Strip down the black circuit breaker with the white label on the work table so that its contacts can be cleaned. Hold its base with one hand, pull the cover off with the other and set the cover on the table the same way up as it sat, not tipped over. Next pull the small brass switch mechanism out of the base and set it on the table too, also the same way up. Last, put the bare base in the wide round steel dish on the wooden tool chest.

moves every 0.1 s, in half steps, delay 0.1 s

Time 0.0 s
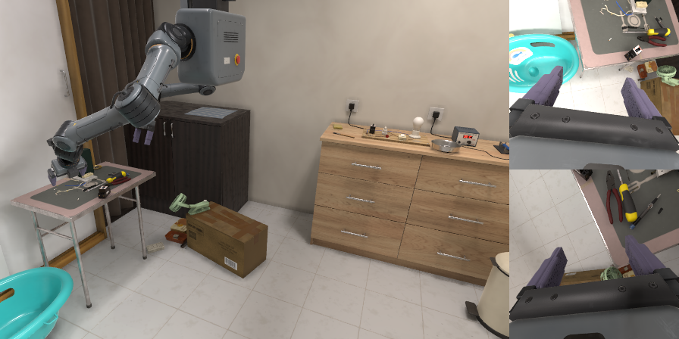C522 R351632657480590461421508560094e431561716 L323628533455573552568489573094e418545476

hold
B500503506
B500511520
B500521537
B499529551
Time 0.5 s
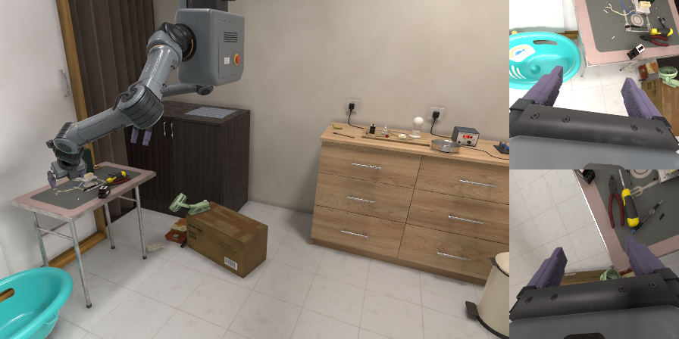C522 R349632651481590461418508557094e427561714 L325629526453573551565489575094e421545474

B499533558
B499532557
B499526548
B500517532
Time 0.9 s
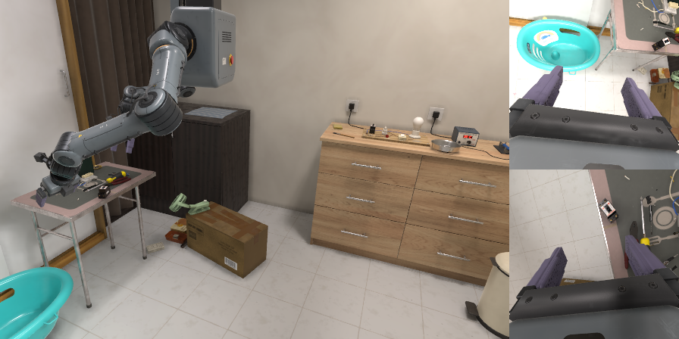C522 R337632614489590457409508541094e401561691 L337628487445573541550489586094e443545454

B500507513
hold
hold
hold
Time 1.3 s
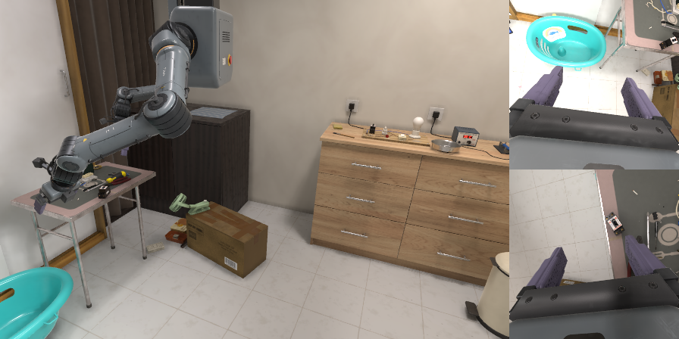C522 R336632611490590458408508539094e399561688 L339628483444572540548489587094e446545452

hold
hold
hold
hold
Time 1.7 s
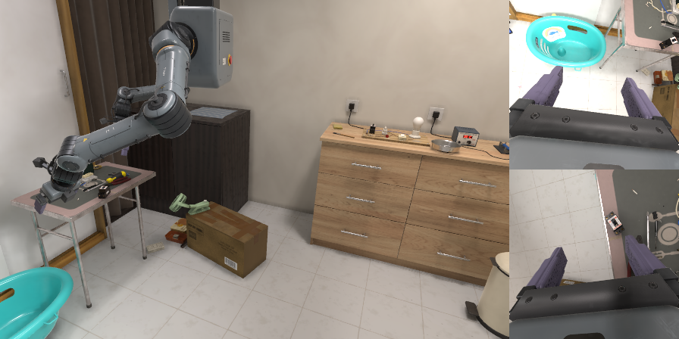C522 R336632611490590457408508539094e399561688 L339628483444573540548489587094e446545453

R497500500497498500462 L495498526506502499462
R493498499496494499500 L490498555512506497500
R489496504494492501500 L488498584516510495500
R488494503494492501500 L484496602519514495500
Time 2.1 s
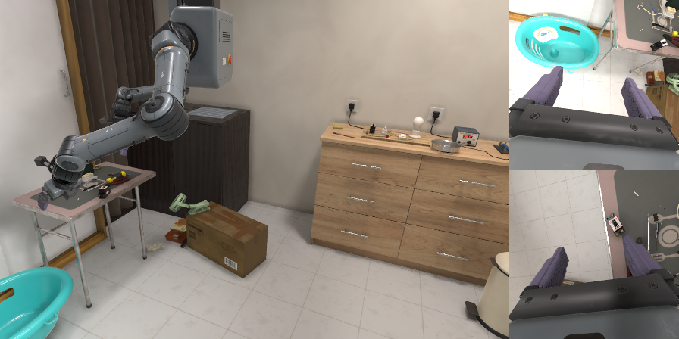C522 R336631611491589455407509536081e398560688 L338628491446571546550483585094e444547453

R488496503494492501500 L483494616521520496500e453540522
R484496501492490501500 L482494621521524496500e445544528
R482496504492486501500 L483496623515528497500e435542531
R479496504492486504500 L484494622511532499500e429540536
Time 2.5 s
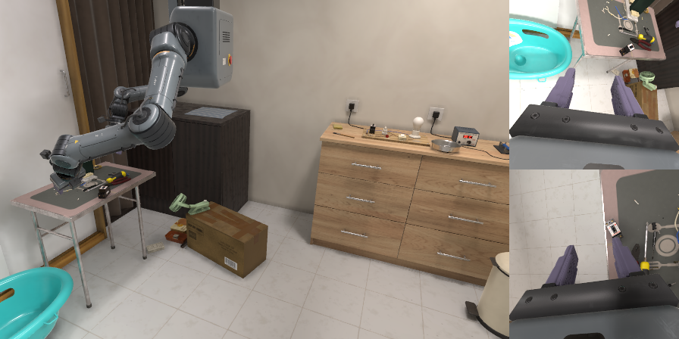C522 R333631611494586450405510528056e396559687 L333627517457564563562470572056e434555457

R478494503492486504500 L484496622510534500500
R479494504492484504500 L485496620506536502500
R476494504492482507500 L484496619499538504500
R476496504494484505500 L483496616492540507500
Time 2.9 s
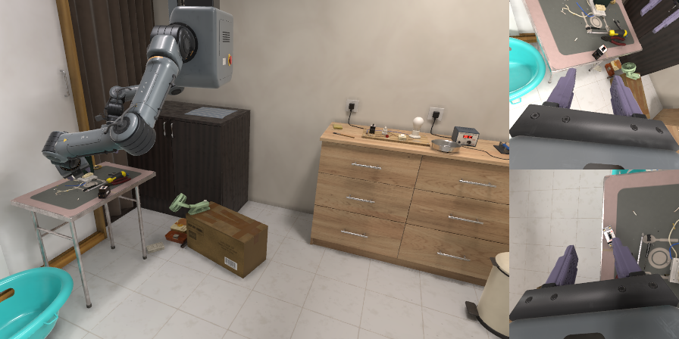C522 R328629612498583444402509516056e392557685 L330626544475560576579467552056e417563466

R479496504495486506500 L485498617487540510500e409520571
R481494505495486506500 L483500616483540512500
R485496506496488505500 L484502615479538514500
R485496503498490506500 L481502609474536518500
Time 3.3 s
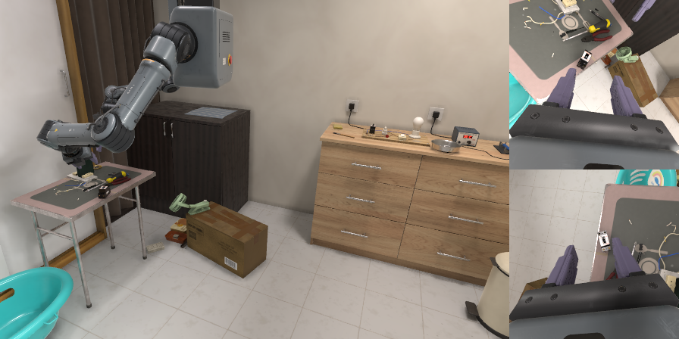C522 R323628613501580441400505505056e388553683 L326626570493567574593478528056e396567481

R486498502499490504500e484480495 L483502601471532518500
R488498503499492504500e481480498 L483502591471526518500
R489498504499494504500e488484499 L485502572477520517500
R493500502500494503500e491488495 L490500553482514514500
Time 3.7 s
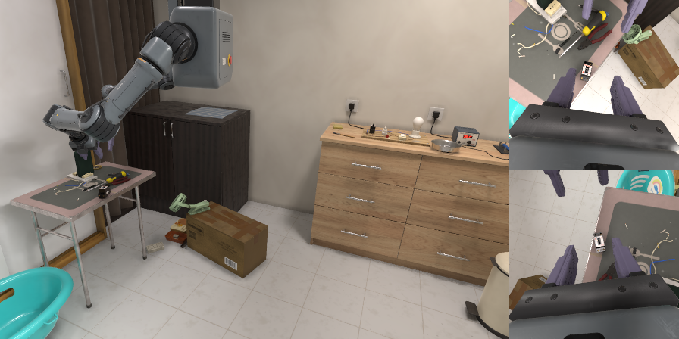C522 R320628614502580440400501498056e384550681 L321627591499581559600495509056e378565499

Re494492498 L496502525489506507500
L498500506496502502500
hold
hold
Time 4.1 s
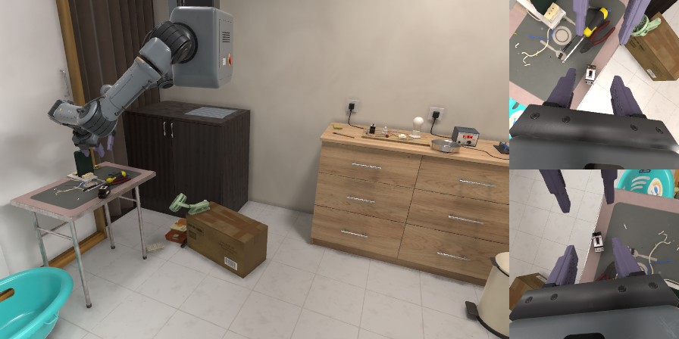C522 R320628614503580440400500496056e382548681 L320627596498584554600500504056e373563507

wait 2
R500502500 L500502500
R500510500e502512501 L500512500e503514502
R500524500e502526501 L502524501e502528501
R503536500e500538503 L503536500e500538500
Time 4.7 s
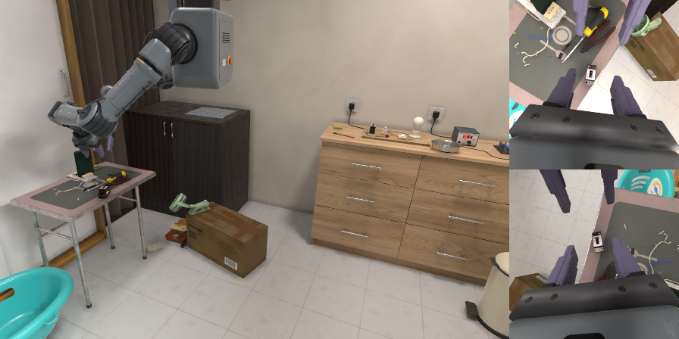C522 R319630614503580440400500496056e382549681 L320629596498584554600500504056e374564507

R500544500e502542501 L500544500e500542500
R500554500e500546497 L500554500e502546501
R500552500e500546497 L500552500e502546501
R500548500e501544498 L500548500e502544501
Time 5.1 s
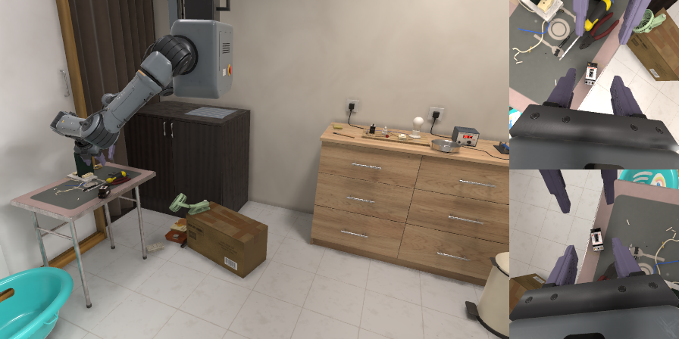C522 R320642614503580440400500496056e382561680 L320641596498584554600500504056e374576507

R500542500e500542500 L500542500e500542500
R500540500e502542501 L500540500e500542500
R500540500e502542501 L500540500e500542500
R500542500e502542501 L500540500e500542500
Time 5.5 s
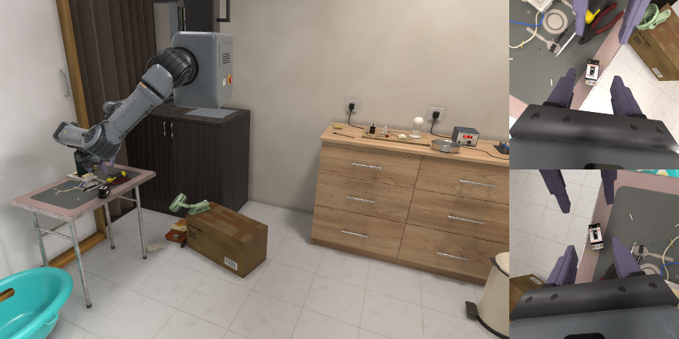C522 R320650614503580440400500496056e382568680 L320649596498584554600500504056e374583507

R500542500e500542500 L500542500e500542500
R500542500e500542500 L500542500e500542500
R500540500e502542501 L500542500e500542500
R500542500e502542501 L500542500e500542500
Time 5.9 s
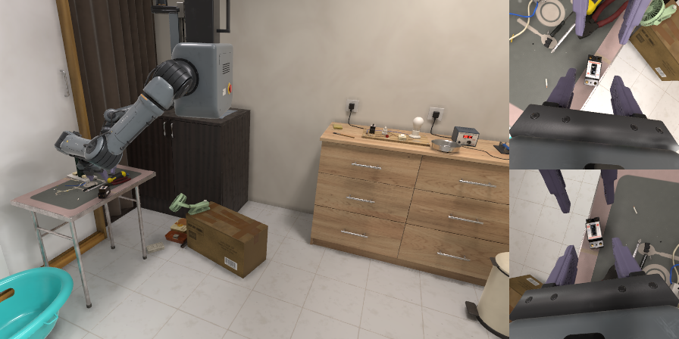C522 R320659614503580440400500496056e382577680 L320658596498584554600500504056e374592507

R500542500e502542501 L500540500e500542500
R500534500e502540504 L500534500e498540499
R500522500e501532506 L500522500e497532498
hold
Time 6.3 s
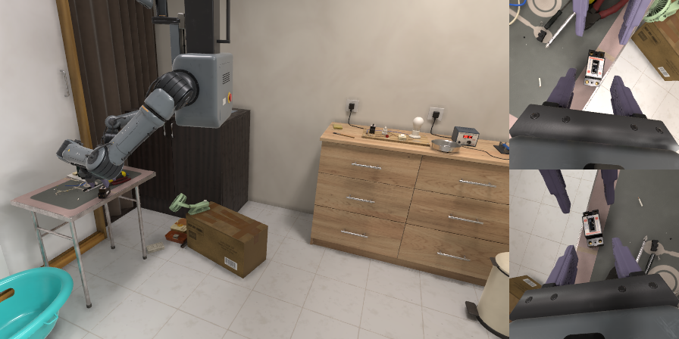C522 R320667614503580440400500496056e383586680 L320667596498584554600500504056e374601507

hold
R497500500
L500504500
hold
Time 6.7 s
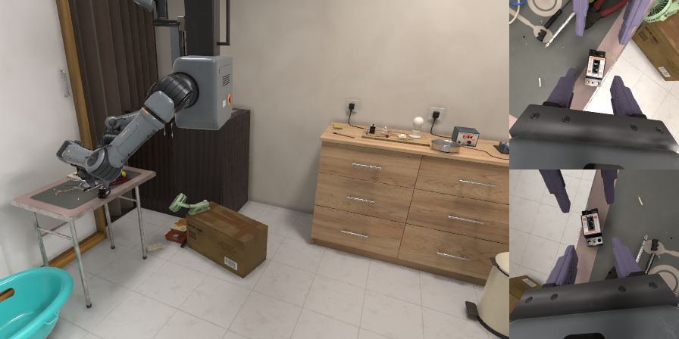C522 R319668614503580440400500496056e382588681 L320667596498584554600500504056e374603507

R501502498
R501512493497500500500 L501508506503500500500
R501526488494500501500e495500491 L500518513504498501500
R503538482e491498485 L502526517504498501500
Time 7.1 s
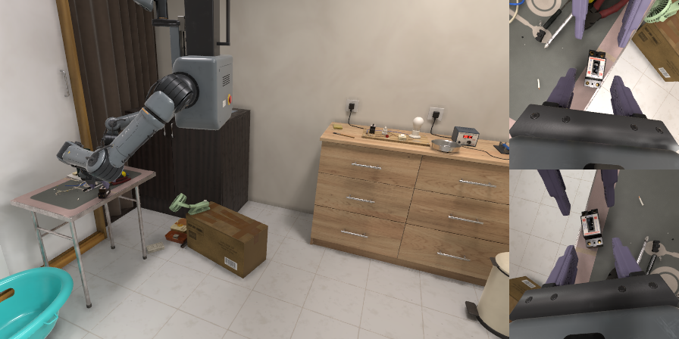C522 R320671612503579439400500496056e382588680 L320669597497583555600500505056e374604508

R503540480496500499500e490502477 L504530518503500500500
R500538480e490502474 L502528514
R498530483499500502500e490500480 L499522512
R499522489e494498488 L498518509
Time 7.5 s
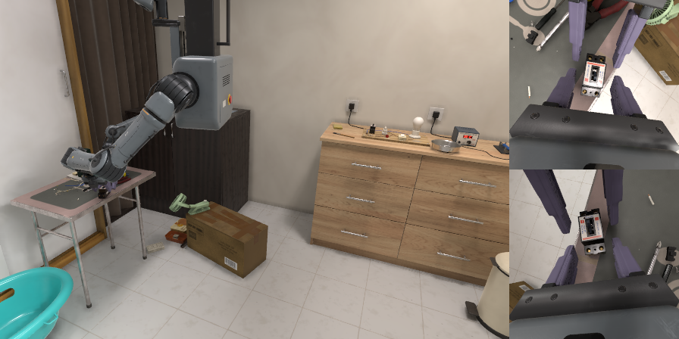C522 R320678609503578437400500496056e380588675 L321674600498583556600500505056e375605510

R501516493 L501514506
R500510497 L500508503
R501504498
hold
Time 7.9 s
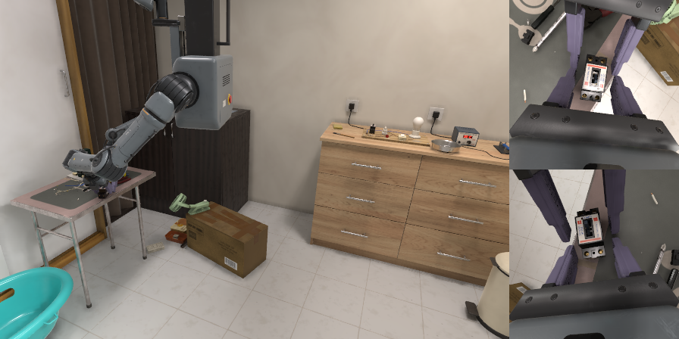C522 R320680607503577437400500496056e379588673 L320677602497583556600500505056e375606512

hold
R501504498500500500460 L500500500500500500460
R501504498500500500460 L501500498500500500460
R501504498500500500460 L501500498502500501460
hold
R504504498500500500460
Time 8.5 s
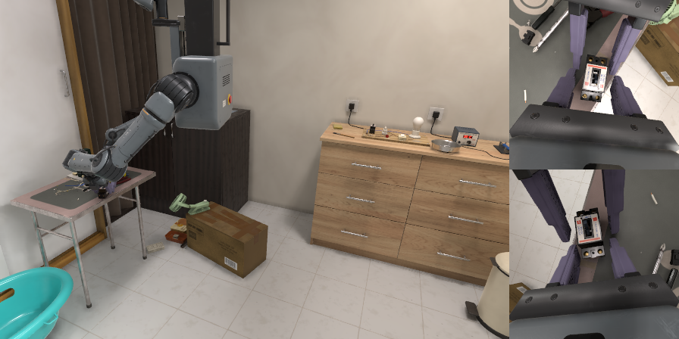C522 R320680607503577437400500496041e379588673 L320677601497583556600500505056e375606512

hold
L500500500
hold
L501500498498500499460
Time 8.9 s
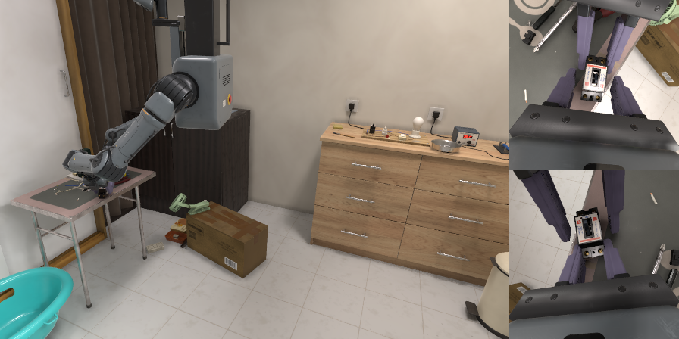C522 R320680607503577437400500496031e379588673 L320677601497582557600500505054e375606512

L501500498498500499461
hold
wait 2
L503496500
R504506498 L503492500
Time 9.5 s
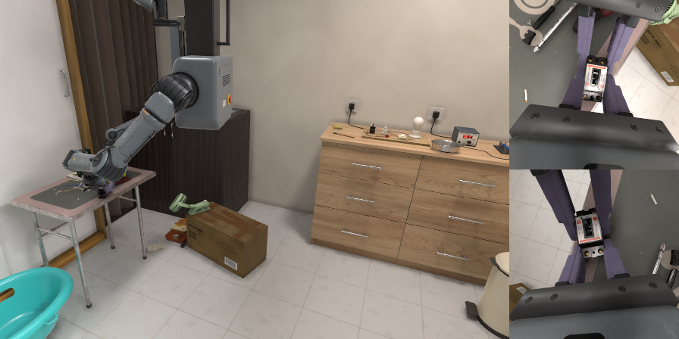C522 R320680607503577436400500496031e379588673 L320676601497583556600500505031e375606512

R501508498e496494499 L500488500
R499510502e494492498 L498484503
Re497496498
hold
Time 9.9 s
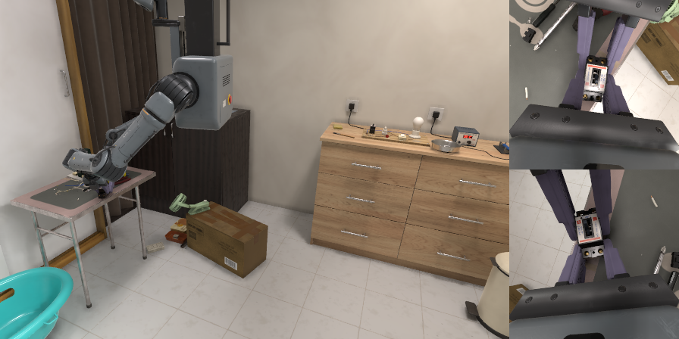C522 R320680607503576435400500495031e379587673 L320676601497584554600500505031e375606512

R503512502
hold
R500500500500500500500
hold
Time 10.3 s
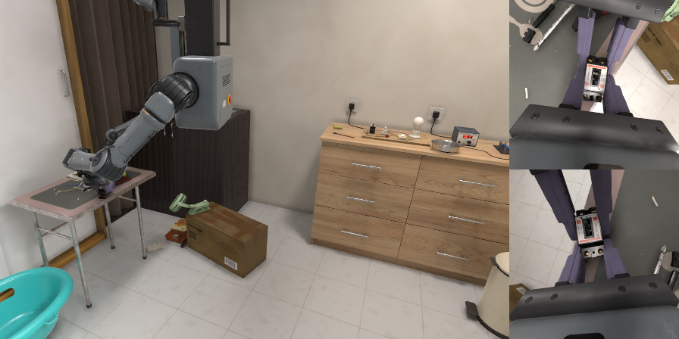C522 R320680607503577436400500495031e378587674 L320676601497584554600500505031e374605512

hold
L502494501
hold
R500500500500500500500
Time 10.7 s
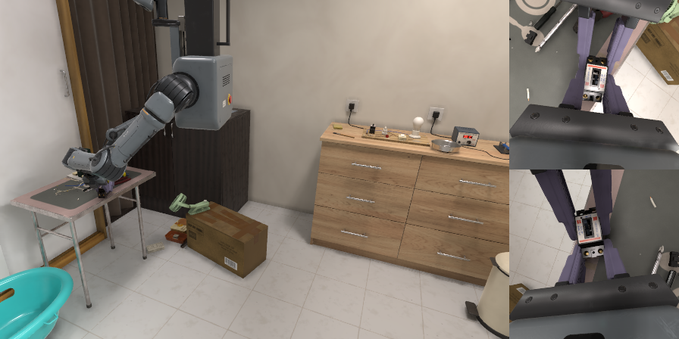C522 R320679607503576435400500495031e378587674 L320675601497584555600500505031e374605512

hold
hold
hold
hold
R500500500
